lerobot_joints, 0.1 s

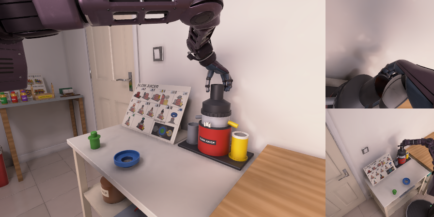R joints 108 66 -121 78 62 -67 82, 533 -504 275, 1 0 -100, 48 -88 1, 64, tips 12 1 104, 18 77 105, 3 78 105, -10 78 102, -23 76 91. Torso joints 715. Base. Camera -184 -457 367, 94 24 -24, 24 -97 -2
{"j1.pos": 107.9, "j2.pos": 65.8, "j3.pos": -121.5, "j4.pos": 77.8, "j5.pos": 62.2, "j6.pos": -67.3, "j7.pos": 82.5, "grip.pos": 80, "thumb_x.pos": 12.3, "thumb_y.pos": 0.7, "thumb_z.pos": 104.3, "index_x.pos": 17.8, "index_y.pos": 77.4, "index_z.pos": 105.2, "middle_x.pos": 3.4, "middle_y.pos": 77.8, "middle_z.pos": 105.1, "ring_x.pos": -10.2, "ring_y.pos": 77.8, "ring_z.pos": 102.1, "little_x.pos": -22.8, "little_y.pos": 76.1, "little_z.pos": 91.3, "t1.pos": 714.6, "forward.pos": 0.0, "left.pos": 0.0, "turn_left.pos": 0.0}

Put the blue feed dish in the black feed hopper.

{"j1.pos": 109.5, "j2.pos": 66.0, "j3.pos": -120.6, "j4.pos": 77.9, "j5.pos": 62.7, "j6.pos": -69.2, "j7.pos": 80.8, "grip.pos": 79, "thumb_x.pos": 12.4, "thumb_y.pos": 0.5, "thumb_z.pos": 104.4, "index_x.pos": 17.4, "index_y.pos": 77.9, "index_z.pos": 105.7, "middle_x.pos": 3.4, "middle_y.pos": 78.0, "middle_z.pos": 104.6, "ring_x.pos": -10.2, "ring_y.pos": 77.7, "ring_z.pos": 102.2, "little_x.pos": -23.6, "little_y.pos": 78.9, "little_z.pos": 89.7, "t1.pos": 714.6, "forward.pos": 0.0, "left.pos": 0.1, "turn_left.pos": 0.0}
